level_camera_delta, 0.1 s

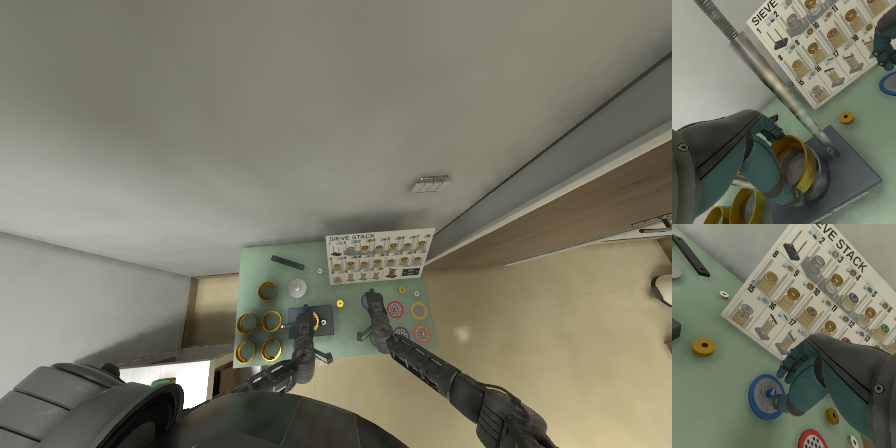R 148 1017 37, 6 99 8, -8 -8 99, 24, tips 15 27 124, 23 66 125, 6 66 125, -10 40 66. L -106 965 -41, -7 100 1, 9 1 -100, 75, tips 14 -2 125, 24 -92 126, 7 -92 126, -11 -43 56. Base. Head 14 69. Camera 1847, 0 93 36, 100 0 0

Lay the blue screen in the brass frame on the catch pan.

R500520500500500500492t500504500i500495500m500496500r500500500 L499511500500500500485t502482500i499508501m500510500r500500500 B500500500
